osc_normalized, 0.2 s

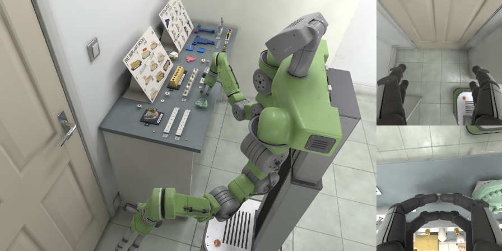R 403 -499 26, 26 -2 -97, 5 100 0, 3, tips 18 -9 131, 18 9 131, -18 6 129, -18 -6 129. L 443 459 181, 46 0 -89, 0 -100 0, 126, tips 18 74 147, 18 -74 147, -18 -74 147, -18 74 147. Base. Camera 191 809 1085, 16 -68 -71, -97 -26 3

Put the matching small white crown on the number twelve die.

[0.010, 0.010, 0.146, 0.000, 0.000, 0.000, 1.00, 0.000, 0.000, 0.000, 0.000, 0.000, 0.000, 0.000, 0.000, 0.000, 0.000, 0.000, 0.000, 0.000, 0.000, 0.000, 0.000, 0.000, 0.000, -1.00, 0.000, 0.000, 0.000, 0.000, 0.000, 0.000, 0.000, 0.000, 0.000, 0.000, 0.000, 0.000, 0.000, 0.000, 0.000]
